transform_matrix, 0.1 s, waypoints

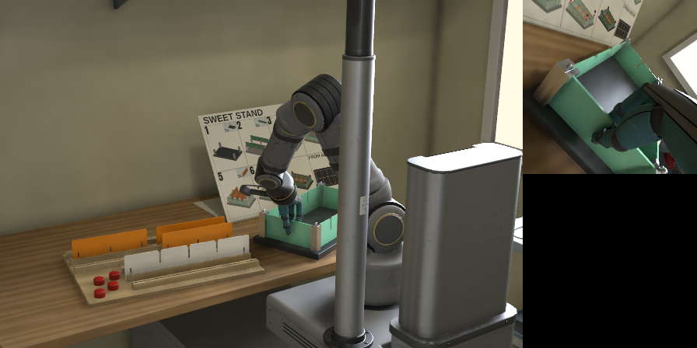R 417 -41 906, 3 -7 -100, 45 -89 8, 1, tips 14 29 106, 18 42 106, 4 42 106. Base. Camera -1020 942 1597, 81 -50 -30, -53 -85 0
matrix: 0.893 0.448 0.034 0.417 0.449 -0.890 -0.072 -0.041 -0.002 0.079 -0.997 0.906; gripper: 0.001; thumb: 0.014 0.029 0.106; index: 0.018 0.042 0.106; middle: 0.004 0.042 0.106
base: 0.000 0.000 0.000

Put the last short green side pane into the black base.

matrix: 0.893 0.448 0.034 0.417 0.449 -0.890 -0.072 -0.040 -0.002 0.080 -0.997 0.925; gripper: 0.022; thumb: 0.013 0.018 0.104; index: 0.018 0.057 0.106; middle: 0.004 0.055 0.105
